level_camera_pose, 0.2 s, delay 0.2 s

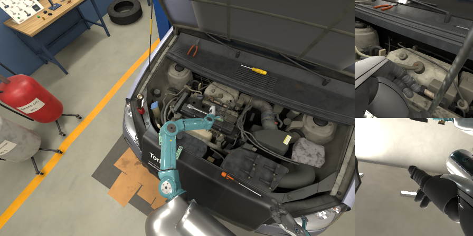R 375 710 -3, 5 -86 52, -98 6 19, 0, tips 65 96 80, 23 80 105, 5 84 111. L 256 1095 640, 75 62 24, 31 0 -95, 36, tips 15 -21 124, 21 -72 126, 4 -72 125. Base. Camera 2006, -6 88 48, 100 7 0
R594677249505414552402506519000t500500500i500500500m500500500 L564774410575562524531500405036t500500500i500500500m500500500 B500500500

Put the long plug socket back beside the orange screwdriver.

Ri500501500 L565775410575562524531500405036
